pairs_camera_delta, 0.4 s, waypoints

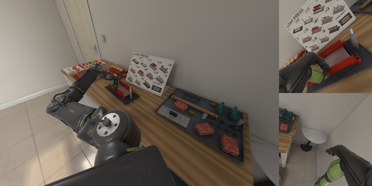R 340 272 -136, 0 80 60, 94 -20 26, 96, tips 15 -12 123, 21 106 124, 4 106 125, -13 107 122, -28 104 102. L -197 -43 770, 0 78 63, -65 48 -59, 0, tips 15 -39 124, 24 -52 126, 6 -54 125, -10 -43 56, -22 -42 51. Base. Head 71 37. Camera 499, 0 -80 -60

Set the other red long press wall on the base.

R: position x=+0 y=+0 z=+0 rotation rx=+0.0 ry=+0.0 rz=+0.1 | L: position x=+1 y=+1 z=+1 rotation rx=+0.0 ry=+0.0 rz=+0.1 grip=+1 thumb thumb_x=+3 thumb_y=-12 thumb_z=-4 index index_x=-1 index_y=+6 index_z=-3 middle middle_x=+0 middle_y=+4 middle_z=-2 ring ring_x=+0 ring_y=+0 ring_z=+0 little little_x=+1 little_y=+0 little_z=+0 | base forward=+0 left=+0 turn_left=+0.0
